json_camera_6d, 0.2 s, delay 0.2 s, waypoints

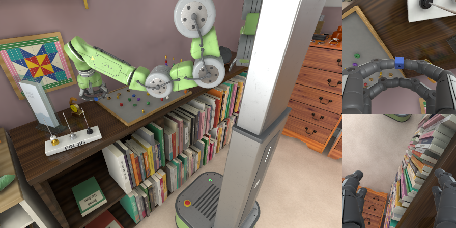R 482 -301 1271, 3 83 55, -93 -18 32, 126, tips 18 -74 147, 18 74 147, -18 74 147, -18 -74 147. L -347 -79 858, -9 58 81, -95 21 -25, 10, tips 18 13 130, 18 -13 130, -18 -6 130, -18 6 130. Base. Camera 549, -3 -83 -55
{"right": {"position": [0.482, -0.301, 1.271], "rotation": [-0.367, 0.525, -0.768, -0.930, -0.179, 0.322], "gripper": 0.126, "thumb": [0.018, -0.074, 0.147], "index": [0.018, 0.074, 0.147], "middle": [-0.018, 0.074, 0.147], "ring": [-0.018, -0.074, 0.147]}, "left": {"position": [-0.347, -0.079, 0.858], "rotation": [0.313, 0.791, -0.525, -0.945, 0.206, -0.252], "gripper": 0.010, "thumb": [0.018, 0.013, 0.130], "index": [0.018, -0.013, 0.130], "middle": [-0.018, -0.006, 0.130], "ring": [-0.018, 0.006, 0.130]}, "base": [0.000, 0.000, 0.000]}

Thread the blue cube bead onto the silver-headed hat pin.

{"right": {"position": [0.482, -0.301, 1.271], "rotation": [-0.367, 0.525, -0.768, -0.930, -0.179, 0.322], "gripper": 0.126, "thumb": [0.018, -0.074, 0.147], "index": [0.018, 0.074, 0.147], "middle": [-0.018, 0.074, 0.147], "ring": [-0.018, -0.074, 0.147]}, "left": {"position": [-0.382, -0.067, 0.816], "rotation": [0.378, 0.775, -0.507, -0.917, 0.239, -0.318], "gripper": 0.000, "thumb": [0.018, 0.008, 0.128], "index": [0.018, -0.006, 0.127], "middle": [-0.018, 0.001, 0.126], "ring": [-0.018, -0.001, 0.126]}, "base": [0.000, 0.000, 0.000]}
